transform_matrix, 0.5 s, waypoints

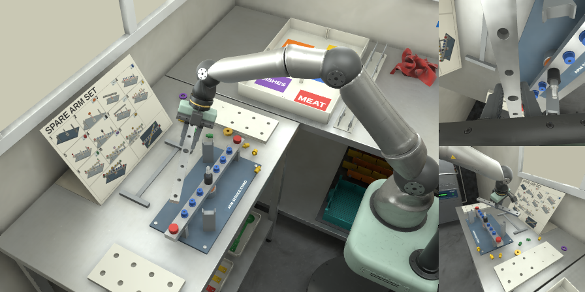R 664 168 168, 8 48 -87, -90 -35 -27, 25. Camera 168 891 1089, 32 -60 -73, -88 -48 0
matrix: 0.439 -0.895 0.079 0.664 -0.803 -0.352 0.481 0.168 -0.403 -0.274 -0.873 0.168; gripper: 0.025

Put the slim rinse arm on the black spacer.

matrix: 0.555 -0.832 -0.001 0.591 -0.721 -0.481 0.498 0.168 -0.415 -0.276 -0.867 0.164; gripper: 0.000
